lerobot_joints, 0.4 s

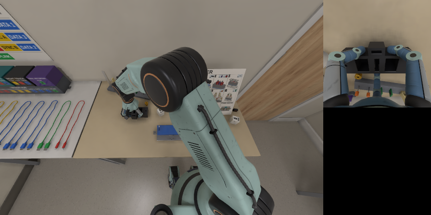R joints -44 40 89 -7 46 -9, 389 387 42, 0 0 -100, 53 85 0, 65, tips 0 -40 146, 33 15 145, -40 23 147. Torso joints 280. Base. Head 0 58. Camera 41 210 666, 53 0 -85, 0 -100 0
{"j1.pos": -43.5, "j2.pos": 40.2, "j3.pos": 89.1, "j4.pos": -7.3, "j5.pos": 45.6, "j6.pos": -9.5, "grip.pos": 46, "thumb_x.pos": 0.0, "thumb_y.pos": -39.5, "thumb_z.pos": 146.0, "index_x.pos": 32.5, "index_y.pos": 15.5, "index_z.pos": 145.5, "middle_x.pos": -40.3, "middle_y.pos": 23.0, "middle_z.pos": 146.9, "t1.pos": 280.0, "forward.pos": 0.0, "left.pos": 0.0, "turn_left.pos": 0.0, "pan.pos": -0.1, "tilt.pos": 58.0}

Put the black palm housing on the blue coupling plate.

{"j1.pos": -43.7, "j2.pos": 38.4, "j3.pos": 88.7, "j4.pos": -7.1, "j5.pos": 47.8, "j6.pos": -9.6, "grip.pos": 36, "thumb_x.pos": 0.0, "thumb_y.pos": -29.4, "thumb_z.pos": 144.0, "index_x.pos": 17.6, "index_y.pos": 16.5, "index_z.pos": 142.5, "middle_x.pos": -19.2, "middle_y.pos": 10.0, "middle_z.pos": 141.6, "t1.pos": 280.0, "forward.pos": 0.0, "left.pos": 0.0, "turn_left.pos": 0.0, "pan.pos": -0.1, "tilt.pos": 58.0}
